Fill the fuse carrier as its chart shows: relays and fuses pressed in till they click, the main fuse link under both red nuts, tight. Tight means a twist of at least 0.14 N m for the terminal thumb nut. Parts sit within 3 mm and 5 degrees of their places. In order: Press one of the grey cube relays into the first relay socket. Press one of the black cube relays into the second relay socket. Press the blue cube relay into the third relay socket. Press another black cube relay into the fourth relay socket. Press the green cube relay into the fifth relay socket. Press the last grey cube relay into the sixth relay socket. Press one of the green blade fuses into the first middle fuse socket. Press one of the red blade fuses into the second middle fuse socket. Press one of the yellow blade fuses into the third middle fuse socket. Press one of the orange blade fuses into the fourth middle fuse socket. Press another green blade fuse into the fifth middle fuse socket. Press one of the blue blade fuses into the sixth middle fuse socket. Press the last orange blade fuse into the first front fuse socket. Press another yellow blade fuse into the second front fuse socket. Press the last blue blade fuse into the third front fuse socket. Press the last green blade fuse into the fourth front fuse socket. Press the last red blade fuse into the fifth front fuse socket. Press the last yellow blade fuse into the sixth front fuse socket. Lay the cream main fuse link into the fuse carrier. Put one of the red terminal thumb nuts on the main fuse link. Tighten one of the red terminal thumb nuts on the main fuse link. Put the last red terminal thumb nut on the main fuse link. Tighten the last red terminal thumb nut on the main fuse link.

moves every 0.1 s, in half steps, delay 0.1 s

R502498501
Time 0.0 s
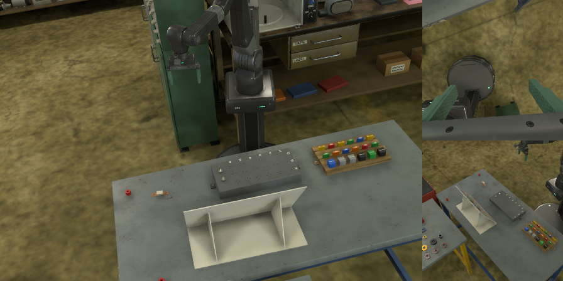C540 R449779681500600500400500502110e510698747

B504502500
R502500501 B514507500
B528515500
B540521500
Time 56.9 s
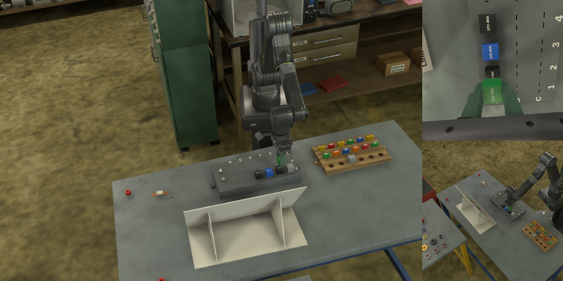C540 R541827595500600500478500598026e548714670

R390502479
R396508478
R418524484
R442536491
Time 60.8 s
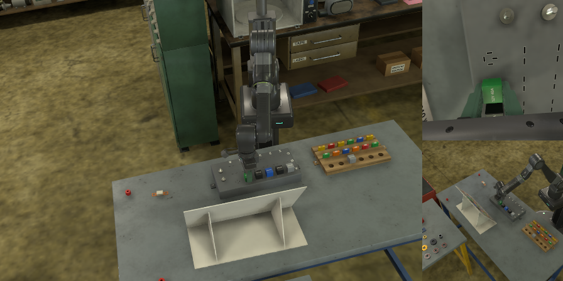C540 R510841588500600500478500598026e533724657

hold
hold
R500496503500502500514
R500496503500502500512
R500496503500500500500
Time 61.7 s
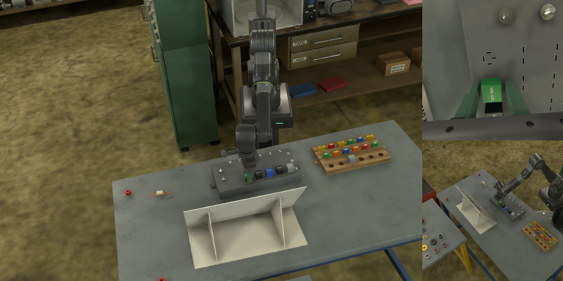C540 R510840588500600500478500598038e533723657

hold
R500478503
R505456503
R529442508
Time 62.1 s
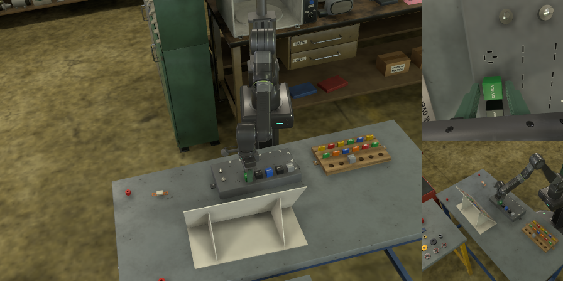C540 R510839588500600500478500598038e533723658

R556442515
R582460519
R597482522
R603496523
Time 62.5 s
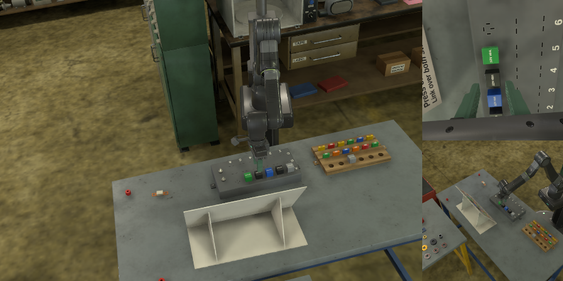C540 R523828591500600500478500598038e539717665

R603498523
R603498523
R605498525
R603498523
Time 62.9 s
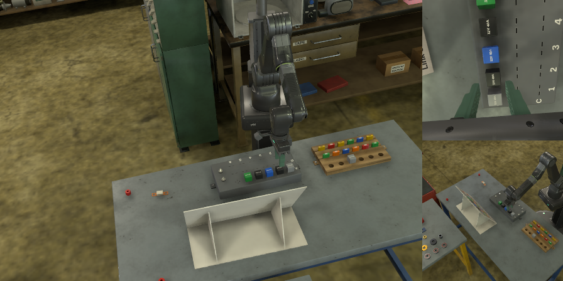C540 R543828595499600500478500598038e549714670

R603498523
R603500523
R603500523
R602498522
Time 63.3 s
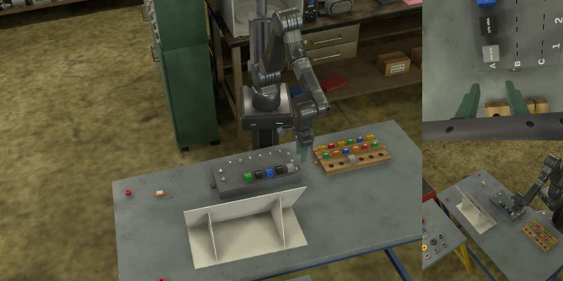C540 R565827600499600500478500598038e559713674

R602498522
R602500525
R602498525
R602498525
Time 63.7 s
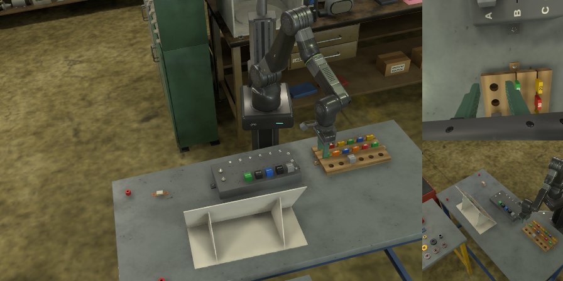C540 R587828605499600500478500598038e568713677

R600500524
R600508521
R596516520
R571536518
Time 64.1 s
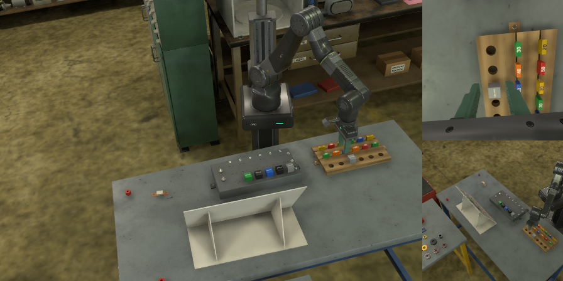C540 R612829610499600500478500598038e578716679

R542548513
R515546506
R503532502
R498514503
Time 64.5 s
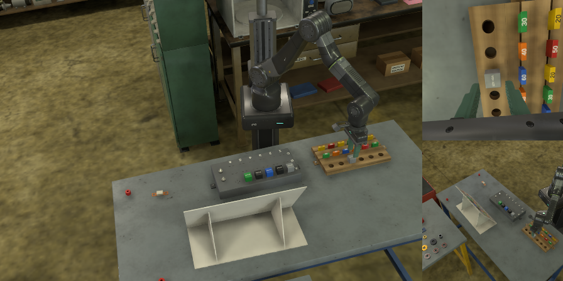C540 R621838612499600500478500598038e586721676

R498502503
hold
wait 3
R494498501
hold
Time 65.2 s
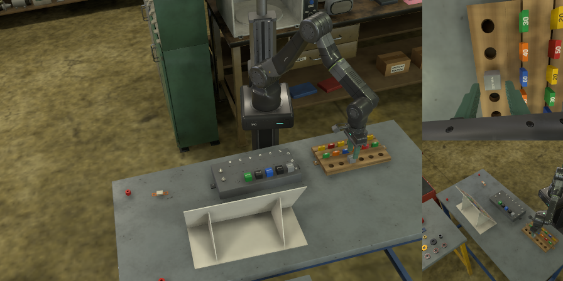C540 R621839612500600500478500598038e587722676

hold
R499498502
hold
R499500502
R499510502
R499522502
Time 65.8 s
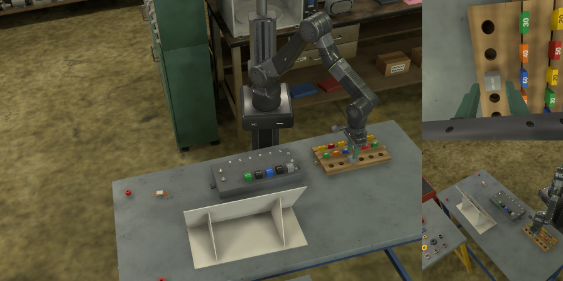C540 R620839612500600500478500598038e587722676

R498530503
R498528503
R499522502
R499518502
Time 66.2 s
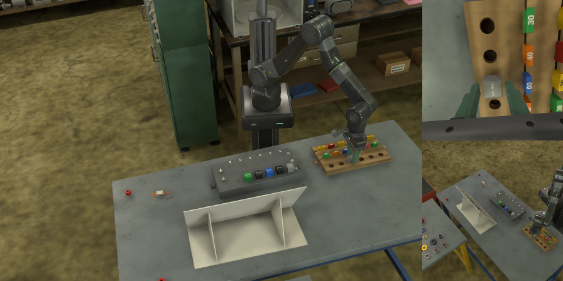C540 R620845612500600500478500598038e589724674

hold
hold
R496498502
R496498502500500500461
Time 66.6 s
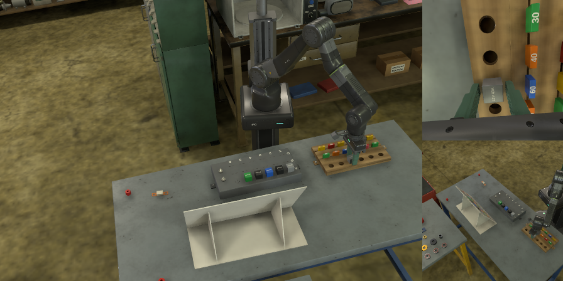C540 R620848612500600500478500598038e590726673

hold
R499498502
hold
hold
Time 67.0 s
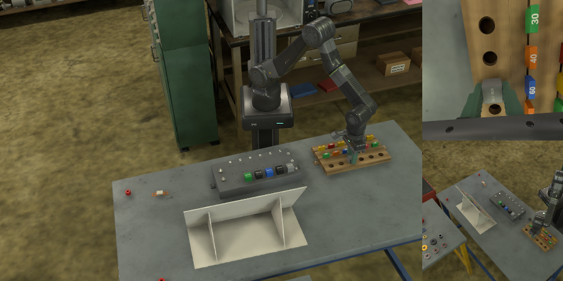C540 R620848612500600500478500598027e589726672

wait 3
R499480502
R499460502
R496436502
R489422502
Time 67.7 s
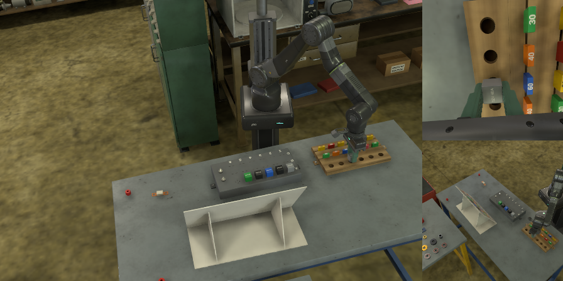C540 R620844612500600500478500598026e588724674

R460422494
R427438486
R403464481
R393486479
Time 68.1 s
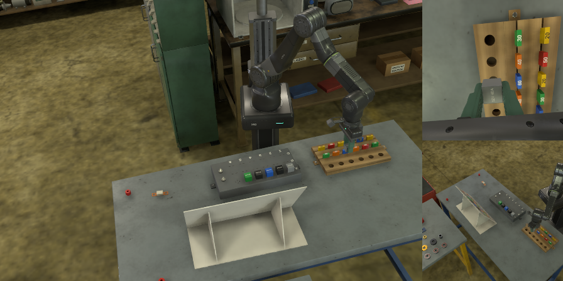C540 R612829610500600500478500598026e580717679

R390498479
R388498478
R387498480
R387498480
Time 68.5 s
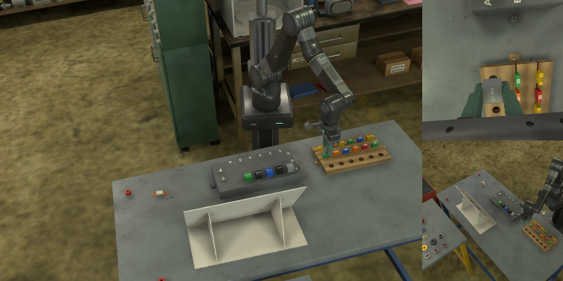C540 R589828605500600500478500598026e569713677

R389498481
R390498479
R390498479
R388498478
